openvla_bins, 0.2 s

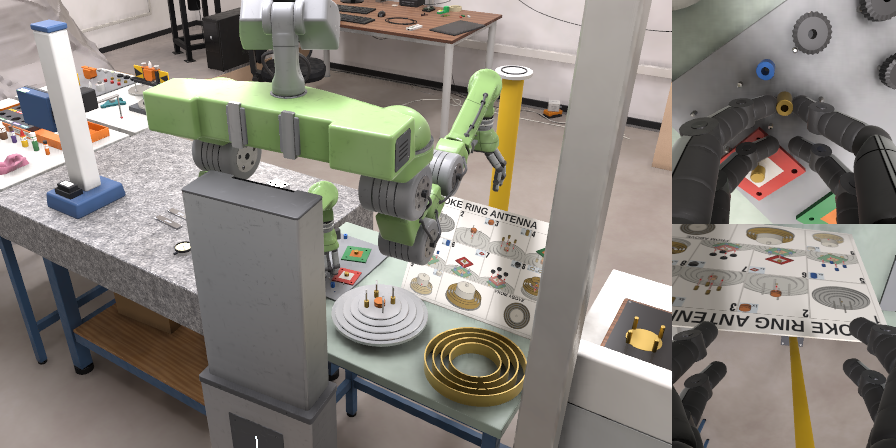R 369 -117 1761, 2 86 50, -88 -22 41, 100, tips 18 -58 146, 18 58 147, -18 58 147, -18 -58 147. L -31 140 1963, 2 86 50, -39 -46 80, 9, tips 19 13 147, 18 -13 147, -18 -11 146, -18 12 146. Base. Camera 1139, -2 -86 -50

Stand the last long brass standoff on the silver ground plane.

128 128 128 128 128 128 203 128 128 128 128 128 128 128 128 128 128 128 128 128 128 128 128 128 128 21 128 130 128 128 127 128 128 130 128 128 126 128 128 128 128
